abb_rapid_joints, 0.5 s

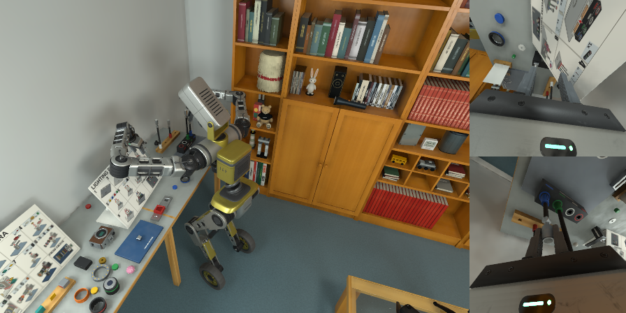R joints 102 53 -99 81 -71 75 143, 537 -271 196, 15 30 -94, -89 45 0, 21. L joints 123 60 -114 105 -63 73 -31, 442 225 244, 11 -33 -94, 95 32 0, 45. Torso joints 324. Base. Camera -739 913 1227, 46 -63 -62, -79 -61 3
T_ROB_R: MoveAbsJ [101.8,53.1,-99.3,81.2,-71.5,75.3,142.7], vmax, fine, tool0;
T_ROB_R: g_MoveTo 20.5;
T_ROB_L: MoveAbsJ [122.9,60.1,-113.8,105.3,-63.2,73.3,-30.8], vmax, fine, tool0;
T_ROB_L: g_MoveTo 44.9;
Set_torso [323.6];
Set_base [0.0,0.0,0.0];

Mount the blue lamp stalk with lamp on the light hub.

T_ROB_R: MoveAbsJ [100.0,53.4,-99.4,81.0,-71.5,73.4,141.9], vmax, fine, tool0;
T_ROB_R: g_MoveTo 0.1;
T_ROB_L: MoveAbsJ [122.7,59.7,-113.8,104.8,-63.1,73.3,-31.0], vmax, fine, tool0;
Set_base [-0.1,0.0,0.0];
